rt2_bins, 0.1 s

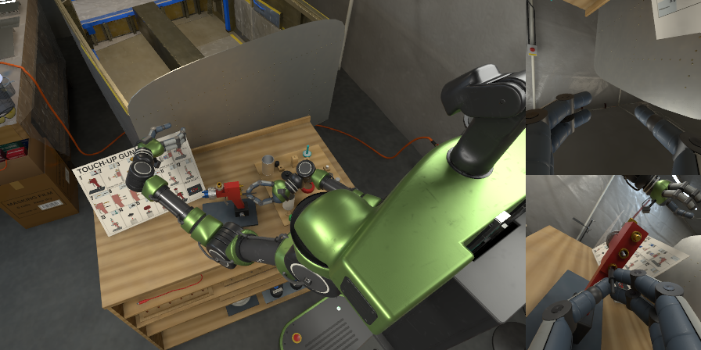R 563 126 1016, 47 89 1, 68 -36 64, 0, tips 0 -8 145, 12 9 146, -12 2 145. L 792 285 1248, 42 -90 -11, 91 42 -4, 51, tips 0 34 145, 12 -33 146, -12 -34 146. Base. Camera -84 457 2066, 52 -32 -79, -53 -85 -1

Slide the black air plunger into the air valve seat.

0 128 127 128 128 128 128 255 128 127 129 128 129 129 128 128 128 128 128 128 128 128 128 153 128 128 128 128 128 128 128 128 128 128 128 128
